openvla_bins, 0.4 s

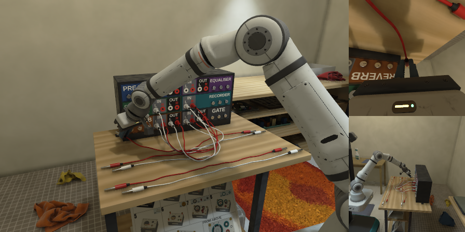R -192 68 852, -45 60 67, -68 26 -69, 12. Base. Camera 422, -1 -94 -35

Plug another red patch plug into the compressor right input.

177 93 66 128 156 138 0 128 128 128
